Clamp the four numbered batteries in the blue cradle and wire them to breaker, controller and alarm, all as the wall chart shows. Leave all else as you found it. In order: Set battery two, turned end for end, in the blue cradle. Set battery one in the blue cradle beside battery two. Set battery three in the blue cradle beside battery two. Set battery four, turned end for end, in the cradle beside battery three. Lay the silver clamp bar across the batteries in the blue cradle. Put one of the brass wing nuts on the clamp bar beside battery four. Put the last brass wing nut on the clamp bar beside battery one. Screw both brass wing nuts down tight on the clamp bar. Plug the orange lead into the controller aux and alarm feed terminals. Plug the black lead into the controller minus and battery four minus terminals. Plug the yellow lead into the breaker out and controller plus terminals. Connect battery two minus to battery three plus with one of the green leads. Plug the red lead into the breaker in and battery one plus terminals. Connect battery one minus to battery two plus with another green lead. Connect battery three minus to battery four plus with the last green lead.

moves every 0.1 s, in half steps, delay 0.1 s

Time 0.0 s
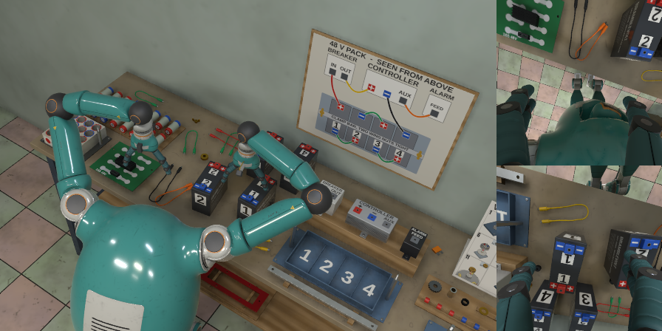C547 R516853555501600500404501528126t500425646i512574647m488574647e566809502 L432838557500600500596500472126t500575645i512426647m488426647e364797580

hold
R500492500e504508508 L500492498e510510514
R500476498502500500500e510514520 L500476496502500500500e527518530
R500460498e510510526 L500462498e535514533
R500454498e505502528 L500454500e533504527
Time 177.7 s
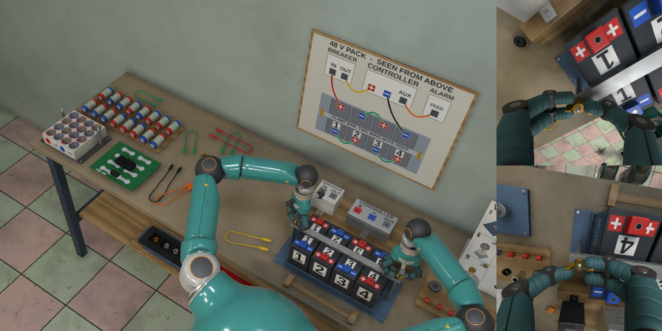C547 R637870475500600498407501537013t500484629i512515630m488514630e656808404 L560868525499600499536500407012t500515629i512486630m488486630e486812530

R500500500500486500500m500501500 L500500500500488500500
R500496500500472500500t500498500i500501500m500502500 L500496502500472500500t500502500i500498500m500499500
R500488500500478500500t500497500i500504500m500504500 L500488502500478500500t500504500i500496500m500496500
R500478500t500496500i500505500m500505500 L500476500t500506500i500495500m500495500
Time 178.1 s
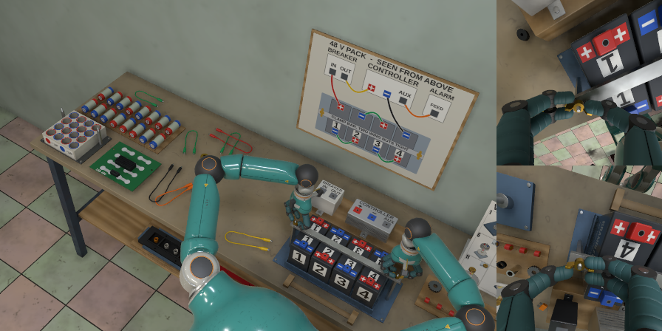C547 R637869475500600498403501524015t500483629i512515631m488515630e656808404 L560867525499600499548499412014t500516629i512485630m488485631e486812530

R498466500t500496500 L500464500i500496500m500495500
R498462500i500503500 L500462500
R500474500t500499500i500501500 L500476500m500499500
R500490500 L500492500
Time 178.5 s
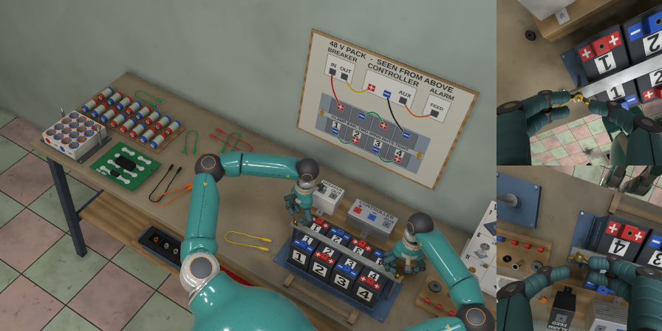C547 R637862475501600499403501523024t500479629i512520631m488519630e655806404 L560860525500600499549499413023t500521629i512481630m488480631e486809529

Li500499500
hold
R500496500t500496500i500504500m500504500 L500496500t500504500i500496500m500496500
R500472500t500491501i500509500m500510501 L500478500t500512502i500488501m500488501
R498442502 L498456502t500515507i500480512m500480512
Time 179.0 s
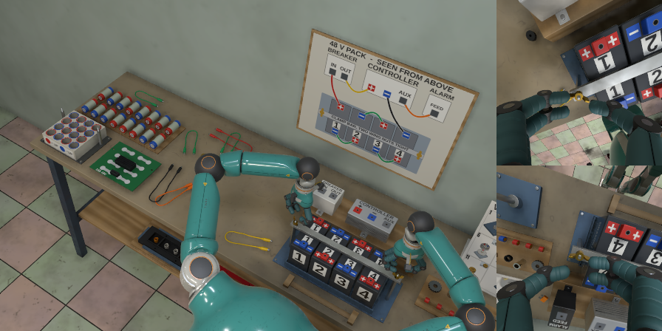C547 R637861475501600498403501523025t500478629i512520631m488520630e655806404 L560859525499600499549499413025t500522629i512479630m488479631e486808529

R494424512502492502500t500494500m500506500 L488448512500494500500t500517512
R492422522506482502500 L478452522498486498500t500511510i500489509
R494446520512464504500e492482502 L476474524494472496500
R496474514516446508500 L480498520492458496500
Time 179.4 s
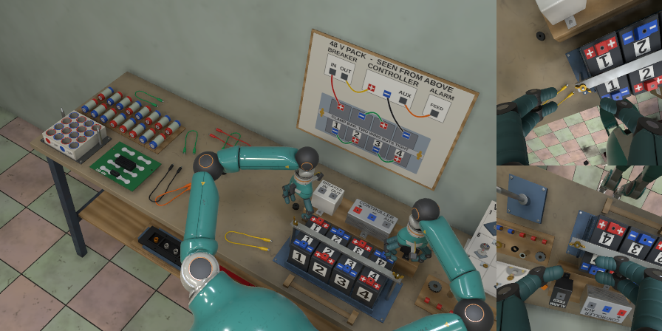C547 R636847478500600501401499517041t500470629i512529631m488529631e653802406 L558849527500600498553499415063t500540640i512460642m488460642e484805527

R498488510520438508500 L480514520492450496500e466504501
R498490512522436506500 L476518524492448496500e460502499
R496488514524436502500 L471520529490448496500t500500499
R494488518524438500500 L469522531490448496500
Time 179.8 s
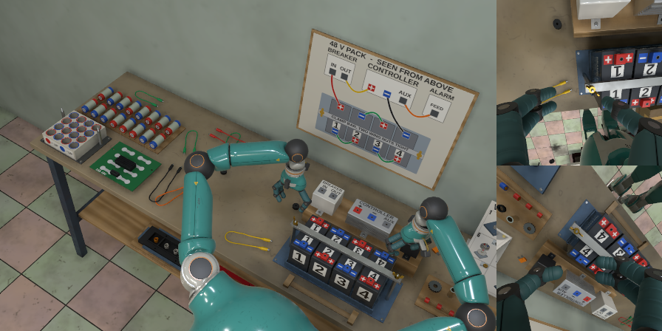C547 R635842481491599513404495473042t500470629i512529631m488529630e654803403 L553851532505600493579492439065t500542642i512459643m488459643e477805527

R494488520526438498500 L469524531490448496500
R494490520528438495500 L469526531490450498500
R494488520530440493500 L469524531490450500500
R494486522530442491500 L469522531490450500500
